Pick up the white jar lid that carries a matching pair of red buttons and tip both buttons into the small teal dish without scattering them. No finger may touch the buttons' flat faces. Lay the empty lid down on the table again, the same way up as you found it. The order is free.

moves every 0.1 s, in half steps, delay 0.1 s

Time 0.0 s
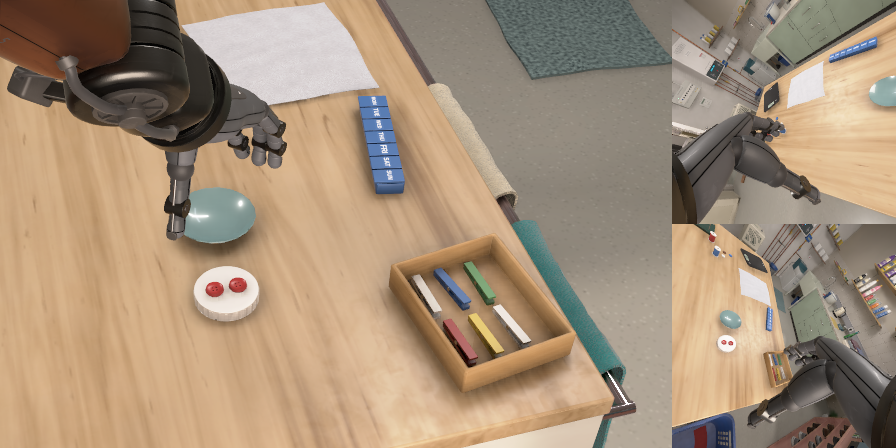C543 R482636408500600500547499588081t513490603i518589604m503590605r489590602e435539341 L418653491500600499454500411080t513510603i518411604m503411605r489410602e369558421

hold
R498506506
R499516516500502500500
R499534532
R497554553500504500500
R497566564500506500500
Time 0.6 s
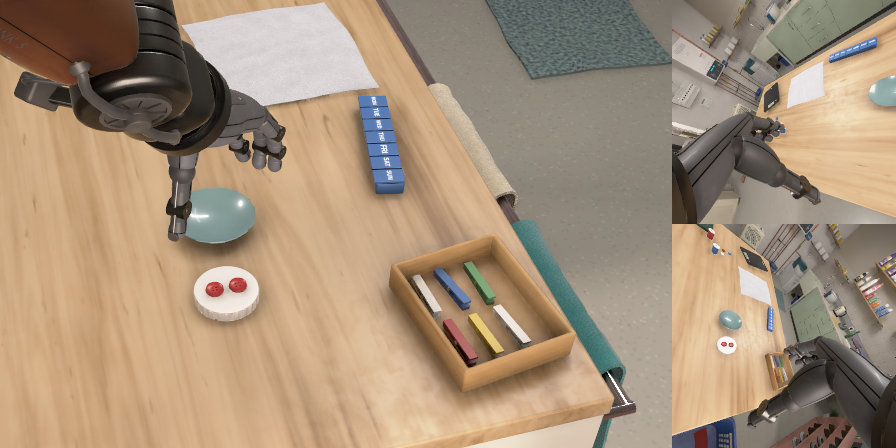C543 R482641413500600500548500587081t513490603i518589604m503590605r489590602e438540345 L418653491500600499454500411080t513510603i518411604m503411605r489410602e369558421

R497570569500506500500
R495572568500506500500
R495572568502506501500
R497572569502506501500
R498574567500506500500
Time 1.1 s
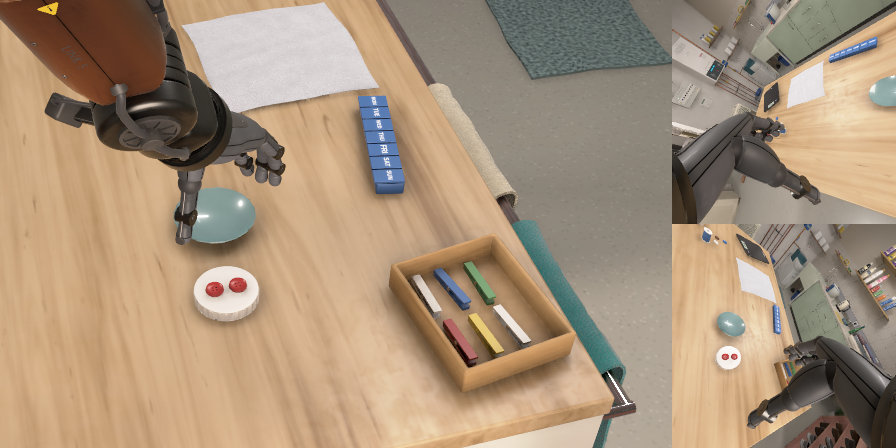C543 R481660432500600500553500585081t513490603i518589604m503590605r489590602e449552364 L418654491500600499454500411080t513510603i518411604m503411605r489410602e369558421

R495578563501506498500
R495580561501506498500
R495582556500506500500
R496584552500504500500e513582554
R499586542500504500500
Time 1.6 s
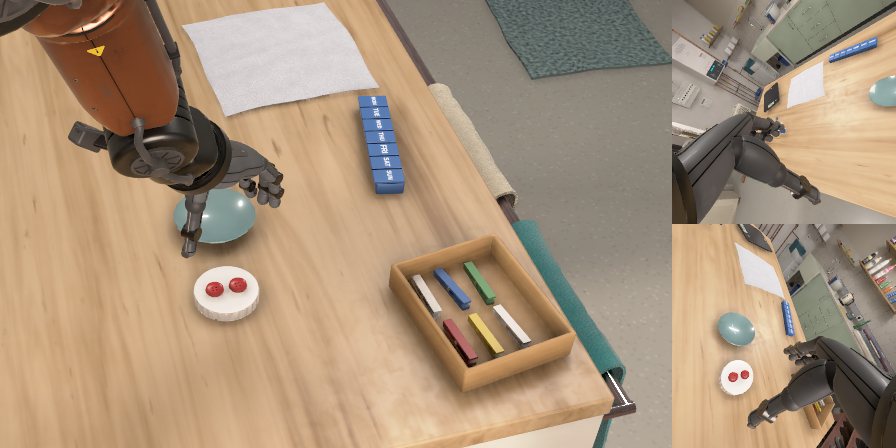C543 R480682448500600500558500582081t513490603i518589604m503590605r489590602e453571384 L418654491500600499454500411080t513510603i518411604m503411605r489410602e369558421

R500588531
R499574521503502499500
R499550509
R500526500
R500508500
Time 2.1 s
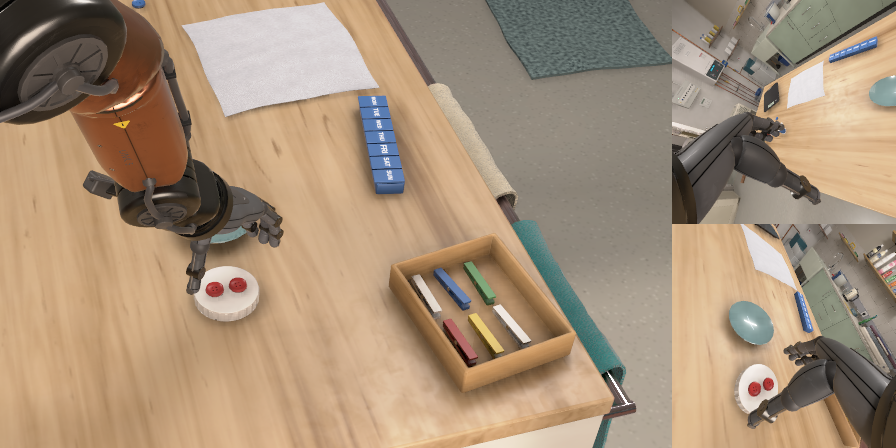C543 R480701455500600500559500581081t513490603i518589604m503590605r489590602e456590392 L418654491500600499454500411080t513510603i518411604m503411605r489410602e369558421

hold
hold
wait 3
R499498497
hold
hold
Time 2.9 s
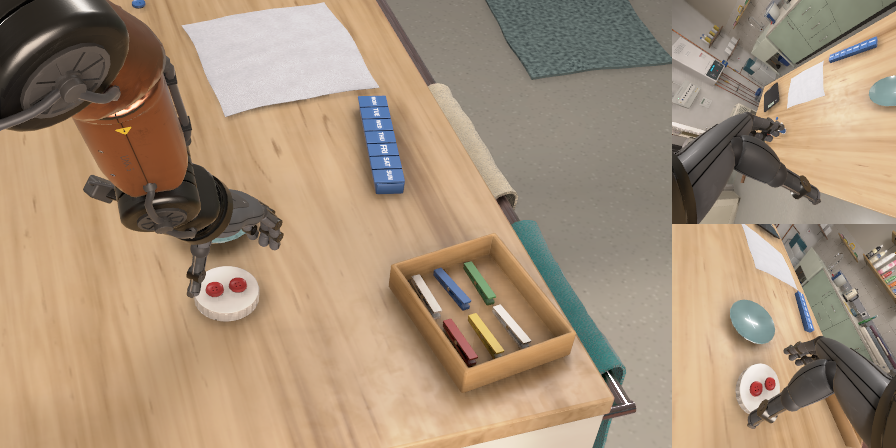C543 R480702454500600500559500581081t513490603i518589604m503590605r489590602e457592392 L418654491500600499454500411080t513510603i518411604m503411605r489410602e369558421

R500500500t500501500i500499500m500499500r500499500
R497510498t500504501i500498501r500498500
R494520494t500508502i500495501m500497500r500497500
R497530493t500501501i500499501
R498534496t500502500i500497500m500496500r500497500
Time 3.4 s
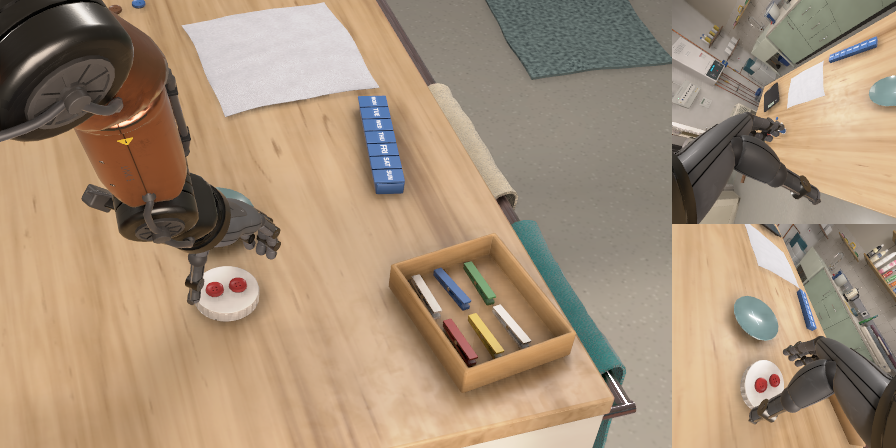C543 R479704454500600500559500581081t513493604i518587605m503588605r490588602e457593392 L418654491500600499454500411080t513510603i518411604m503411605r489410602e369558421

R498530499498500499500t500505501i500498501m500499500
R498520499t500501500i500499500m500498500r500498500
R498510499t500503501i500497501
Rt500506501i500494501m500497500
Rt500512502i500493501m500496501
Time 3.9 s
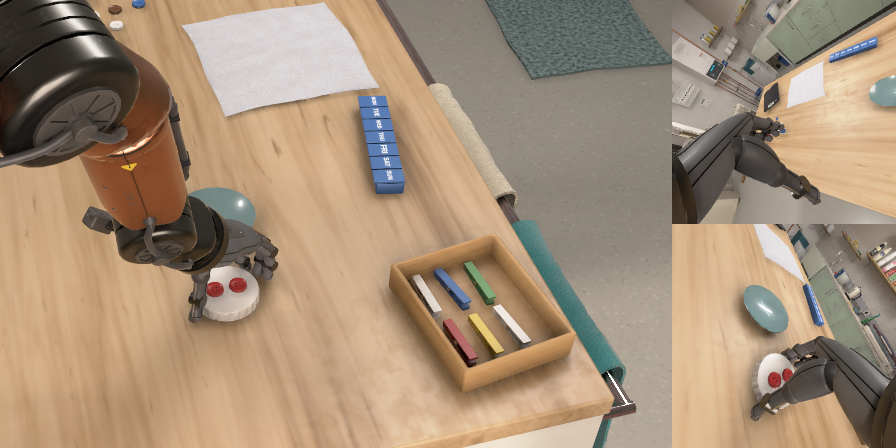C543 R479711453500600500559500581073t513497605i517581607m503585605r490585602e458599392 L418654491500600499454500411080t513510603i518411604m503411605r489410602e369558421

Rt500507501i500498499m500498500r500495500
Rt500508501i500497499m500498500
Ri500498500
Rt500508501i500496499m500498500r500497500
Ri500494500m500497500r500497500
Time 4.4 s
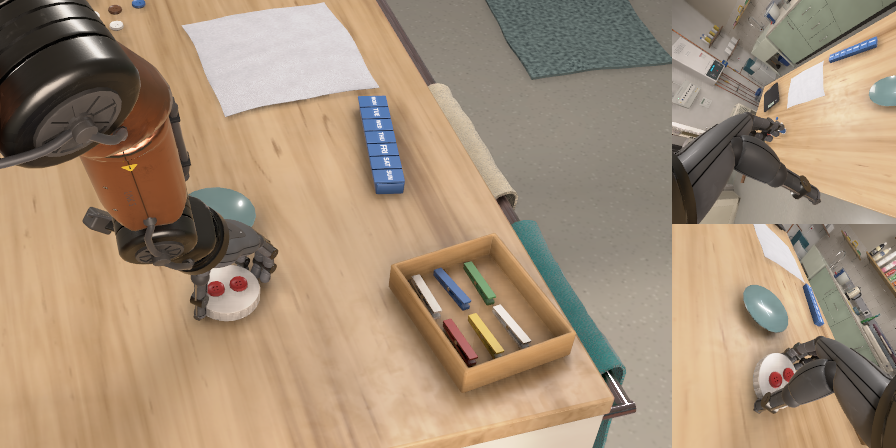C543 R479711453500600500559500581064t512503606i518578607m503582605r490580602e458599392 L418654491500600499454500411080t513510603i518411604m503411605r489410602e369558421

Rt501506500
hold
R500496500t501507500i499493500m500498500r500499500
R500486500i499492500r500499500
R501472503t500508500m500498500r500498500
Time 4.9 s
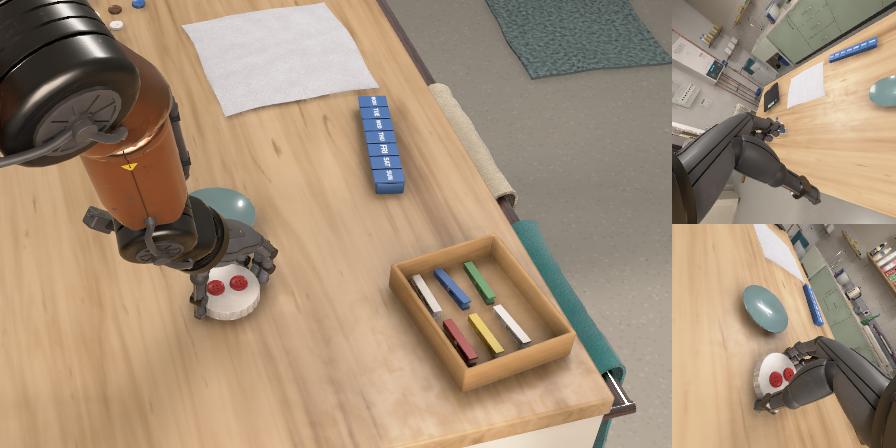C543 R479710453500600500559500581062t513503606i518577606m503579605r490577602e458599392 L418654491500600499454500411080t513510603i518411604m503411605r489410602e369558421

R504458509500498500500t501509500m500498500
R506452520498496499500i500492500m500498500
R511466538498492496500r500499500
R515486555494490494500t500510500m500497500r500499500
R519504564492490490500
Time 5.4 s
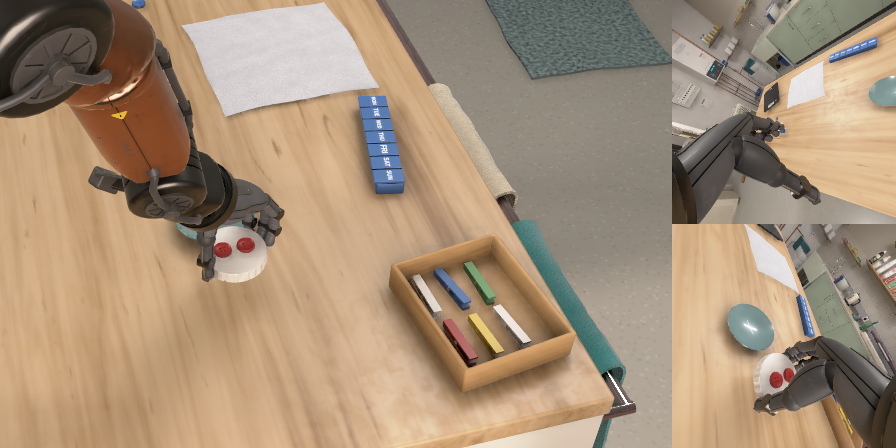C543 R481701459502600499556500583062t513503606i517577606m503579605r490575602e454592395 L418653491500600499454500411080t513510603i518411604m503411605r489410602e369558421

R519508567491492487500
R513508551493496489500i500491500r500498500
R506504532496498491500
R503502514
hold
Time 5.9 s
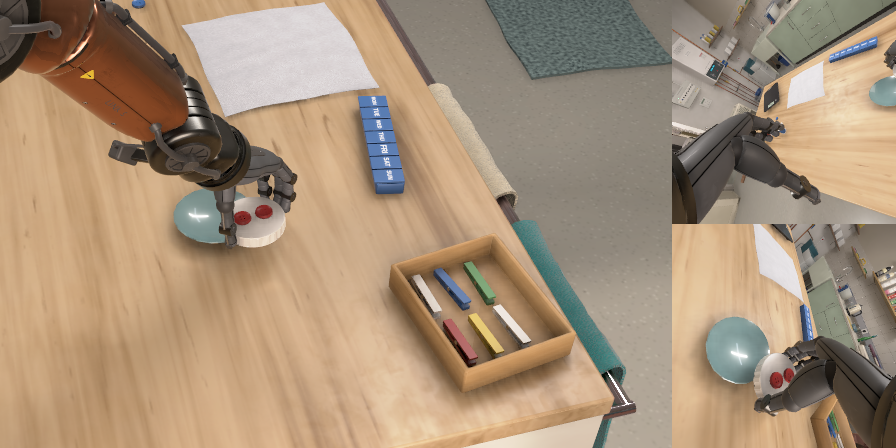C543 R485702473511599493551500586062t513503605i518576606m503578605r490574602e439600410 L418654491500600499454500411080t513510603i518411604m503411605r489410602e369558421

Rt501512500m500497500
hold
R498500499498500499500
R498502499496500495500
R497504501494500491500
R496508502489500484500
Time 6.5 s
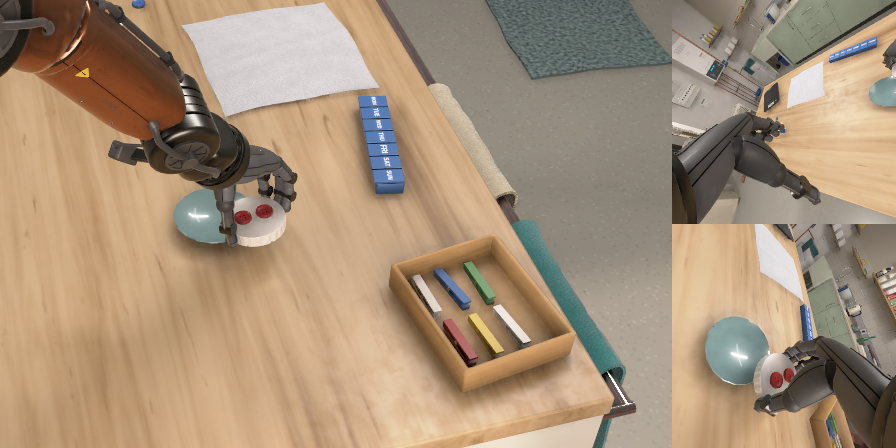C543 R485702473512599493551500586061t513503605i518576606m503578605r490573602e436601412 L418654491500600499454500411080t513510603i518411604m503411605r489410602e369558421

R496508502485500479500
R494504501486500477500
R497500501488500478500
R498500499488500481500
R497498501491500485500
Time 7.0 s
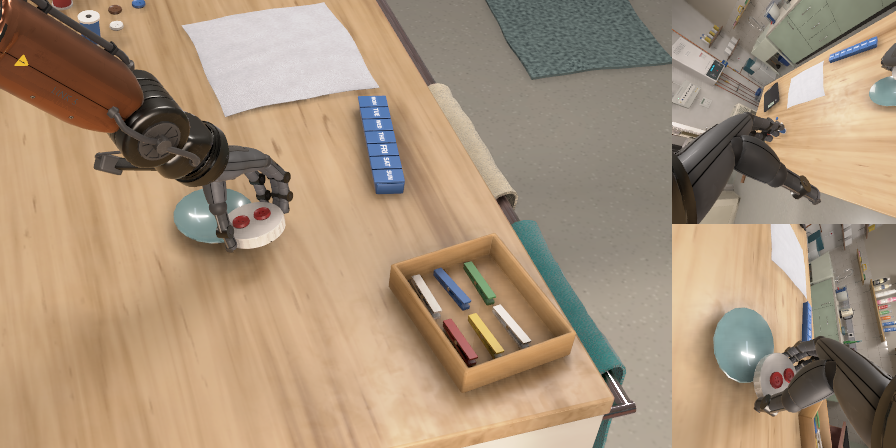C543 R485703473530594482551500586061t513503605i518576606m503578605r490573602e418609421 L418654491500600499454500411080t513510603i518411604m503411605r489410602e369558421

R497498501491500487500
R498498499491500487500
R498500499491500485500
R498500499491500485500e454550497
R498498499491500485500
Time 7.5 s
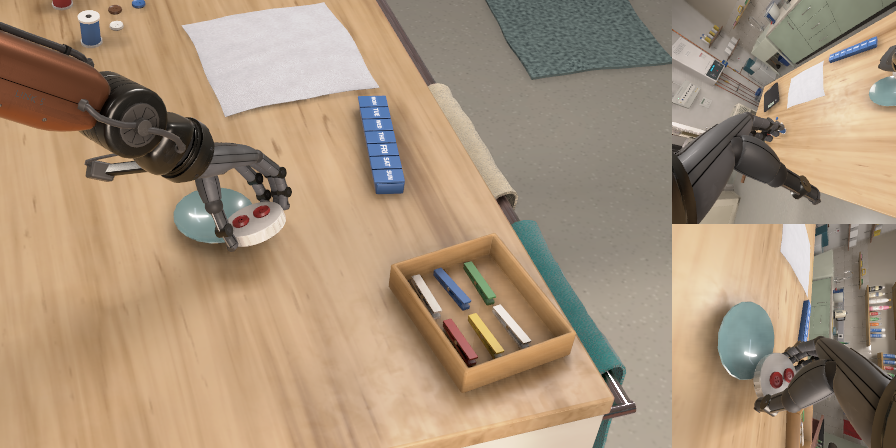C543 R484703474542587475551500586061t513503605i518576606m503578605r490573602e405619423 L418654491500600499454500411080t513510603i518411604m503411605r489410602e369558421

R497498501491500485500
R497500501491500485500
R497498501491500485500
R497498501492500486500
R498498499493500489500
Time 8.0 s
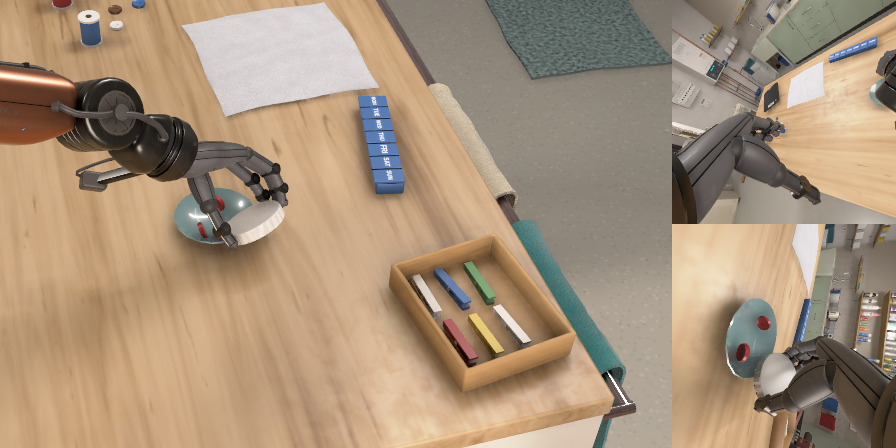C543 R484702474554578468551501586061t513503605i518576606m503578605r490573602e397632421 L418654491500600499454500411080t513510603i518411604m503411605r489410602e369558421

R498498499497500493500t500511500i499490500
R500500500
R501500498
hold
hold
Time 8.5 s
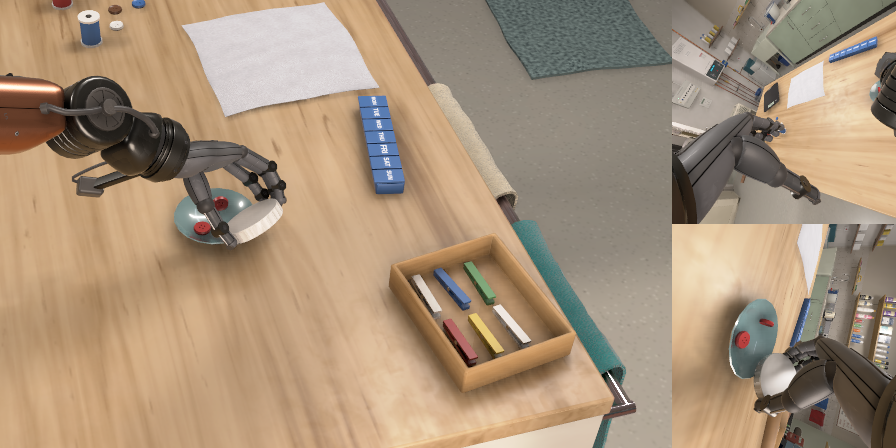C543 R483702475558574466551500586061t513503605i517576606m503578605r490573602e395636420 L418654491500600499454500411080t513510603i518411604m503411605r489410602e369558421

R500488496502502504500e499474509
R500478488505502508500e497448517
R497472479509502515500e503410521
R490472470515502521500
R489484469517504525500
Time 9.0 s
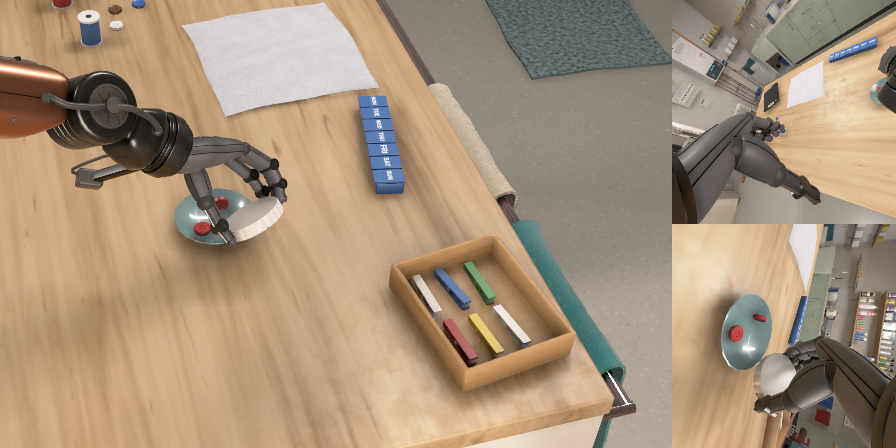C543 R484698472553579468552500585061t513503605i517576606m503578605r490573602e396625423 L418654491500600499454500411080t513510603i518411604m503411605r489410602e369558421

R489498469518504528500
R491504469518504531500
R492504471520504529500
R494502472520504529500
R495502471520504529500
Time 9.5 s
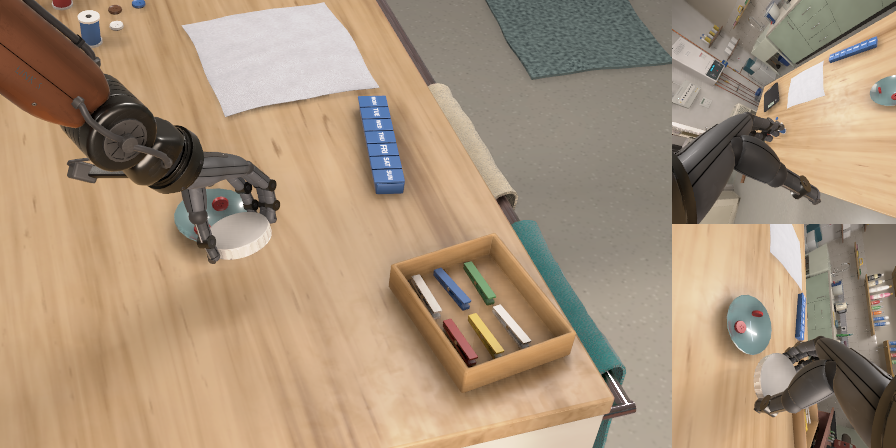C543 R481698463533592479555500583061t513503605i517576606m503578605r490573602e418596420 L418654491500600499454500411080t513510603i518411604m503411605r489410602e369558421

R496502469521504527500
R495506471521504527500
R497516475517504525500
R497528479513504520500
R497538486509502513500
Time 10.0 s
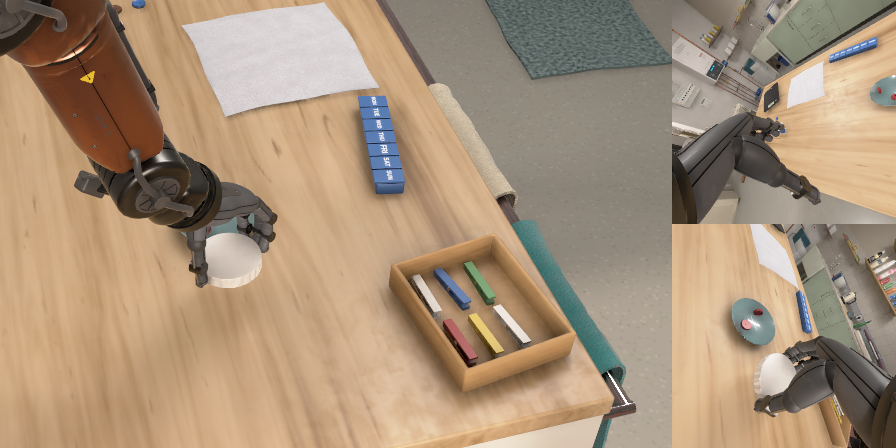C543 R479701455506600496559500581061t513503605i517576606m503578605r490573602e446589402 L418653491500600499454500411080t513510603i518411604m503411605r489410602e369558421

R497542493
R499534497501500503500
R500520500
R498508499502500501500
R498502499
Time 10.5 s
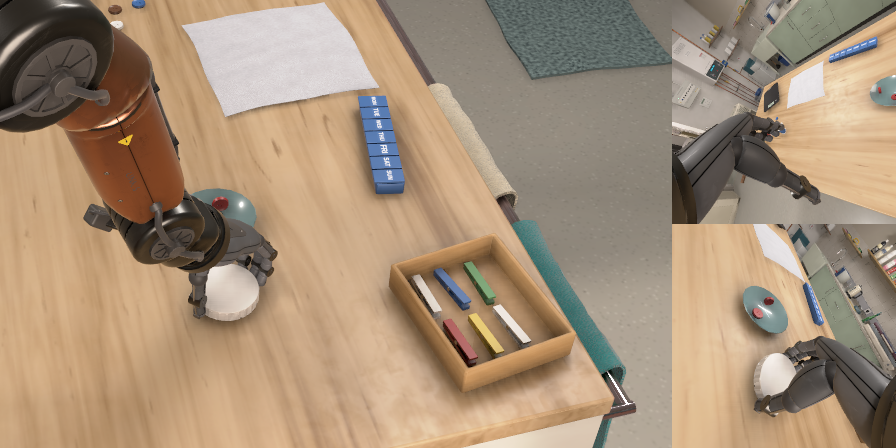C543 R479710453500600499559501581061t513503605i517576606m503578605r490573602e453597398 L418654491500600499454500411080t513510603i518411604m503411605r489410602e369558421

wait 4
R500502500
hold
hold
Rt500509500i500493500m500499499
Rt500503500i500498500m500499500
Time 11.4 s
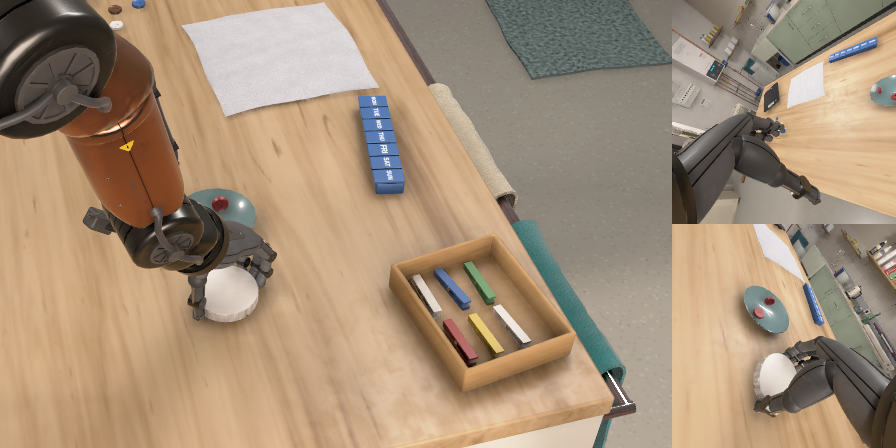C543 R479711453500600500559500581061t513503605i517576605m503577605r490573602e453598397 L418653491500600499454500411080t513510603i518411604m503411605r489410602e369558421

Rt500499500i500501500m500501500r500501500
Rt500497500i500503500m500503500r500504500
Rt500495500i500505500m500506500r500506500
Rt500492499i500506500m500510500r500510500
Rt500494499i500505500m500511500r500509500
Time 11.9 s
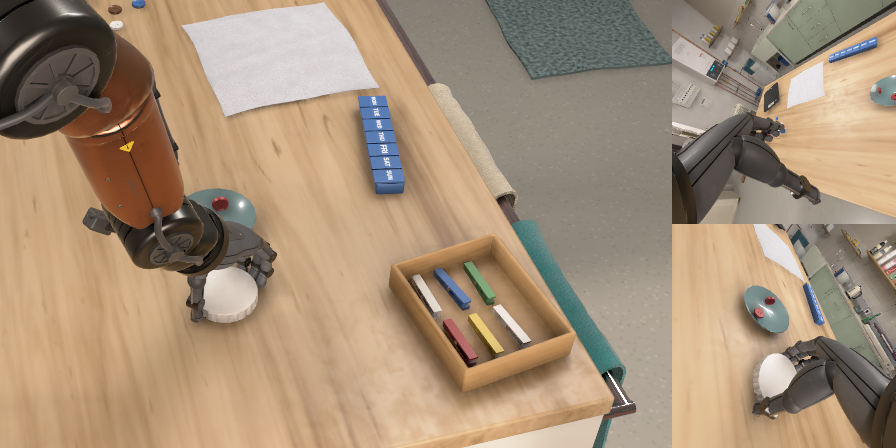C543 R479711453500600500559500581067t512499605i517579605m503579604r490576602e453598397 L418653491500600499454500411080t513510603i518411604m503411605r489410602e369558421

Ri500505500m500509501r500507500
Rm500506501r500504500
hold
R500498500t500499500i500501500
R500486500m500501500r500501500
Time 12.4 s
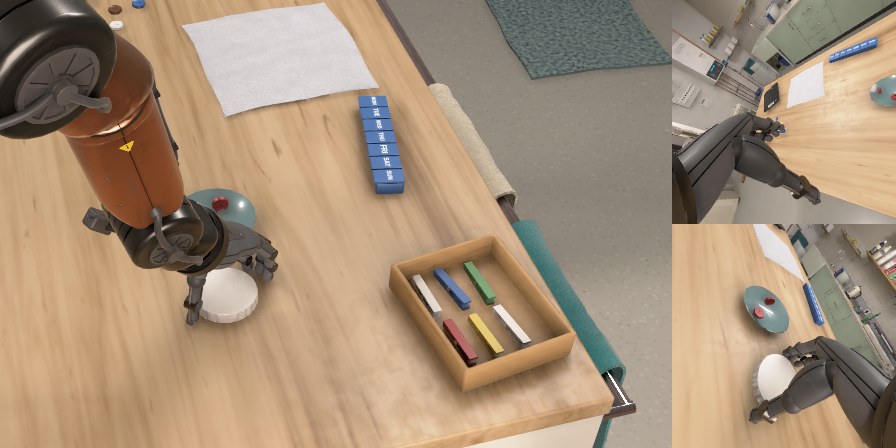C543 R479711453500600500559500580081t512493604i517586605m503590606r490586602e453598397 L418653491500600499454500411080t513510603i518411604m503411605r489410602e369558421

R500468500t500497499i500502499r500503500
R500440500m500498499
R500422500i500503499
R498432499m500499500r500501500
R498456499t500499500
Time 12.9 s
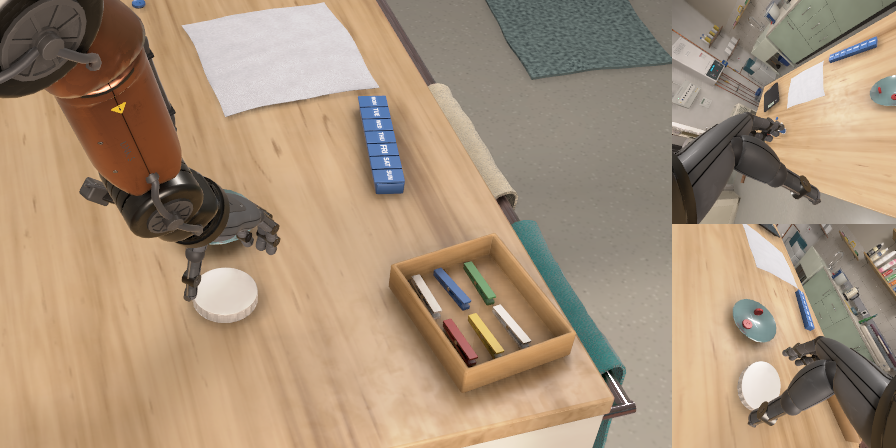C543 R479699453500600500559500580081t512490603i517585605m503589605r490590602e452587396 L418654491500600499454500411080t513510603i518411604m503411605r489410602e369558421

R500478500
hold
hold
hold
hold
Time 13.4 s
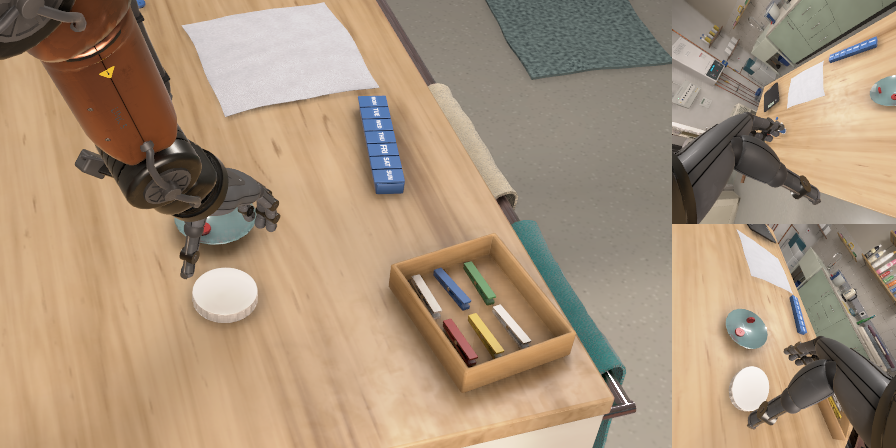C543 R479693453499600500560500580081t512489603i517589604m503590605r490590602e450582395 L418654491500600499454500411080t513510603i518411604m503411605r489410602e369558421

hold
hold
hold
hold
hold
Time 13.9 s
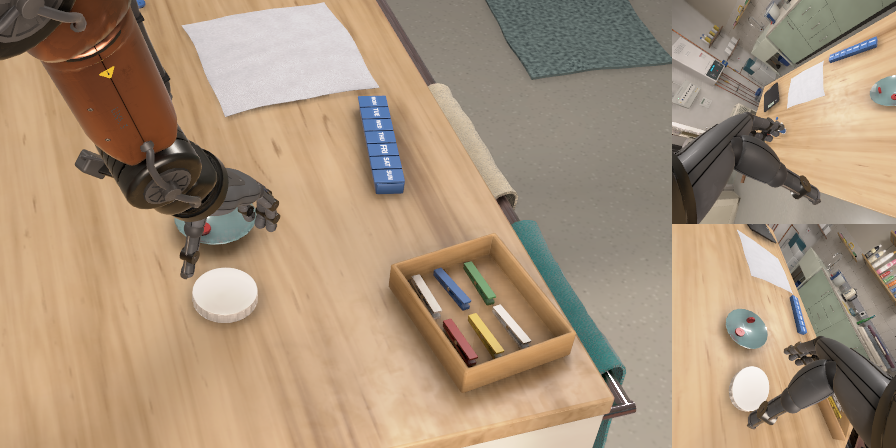C543 R479693453499600500559500580081t512489603i517589604m503590605r489590602e450582395 L418654491500600499454500411080t513510603i518411604m503411605r489410602e369558421

done
